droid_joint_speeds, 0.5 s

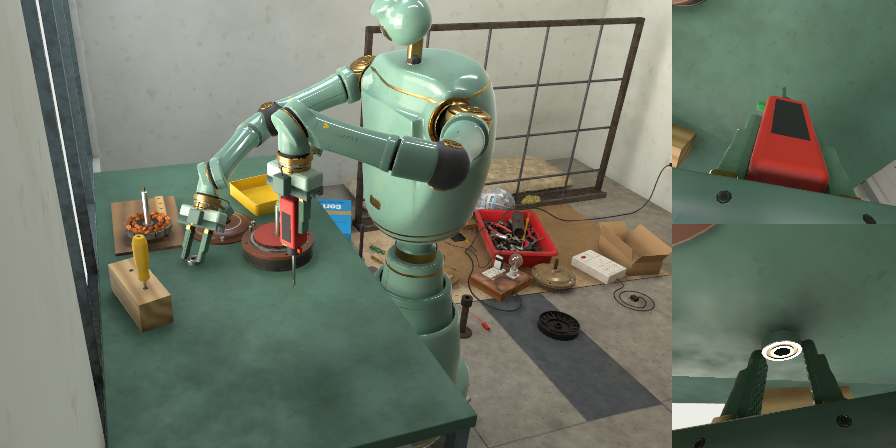R joints 78 7 -88 51 89 -51 15, 665 9 22, 40 40 -83, -69 72 1, 34. L joints 106 52 -85 89 140 -126 106, 519 320 244, 1 0 -100, -40 92 0, 42. Torso joints 330. Base. Camera 931 1362 842, -39 -79 -47, -91 42 4

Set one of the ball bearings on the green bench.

[-0.01, -0.01, 0.00, -0.01, 0.00, 0.01, -0.01, 0.53, 0.00, 0.00, 0.00, 0.00, 0.00, 0.00, 0.00, 0.71, 0.000, 0.000, 0.000, 0.000]
